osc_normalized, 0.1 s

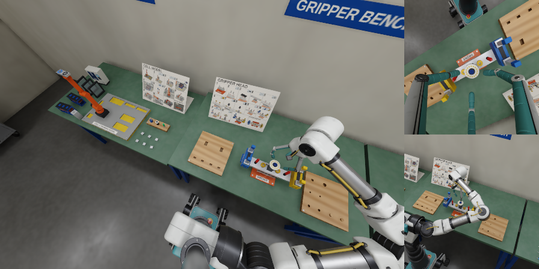R 490 -242 260, 0 0 -100, 86 50 0, 67, tips 0 -40 199, 34 20 200, -35 20 200. Base. Camera 114 18 971, 43 20 -88, 41 -91 -1

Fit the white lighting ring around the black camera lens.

done
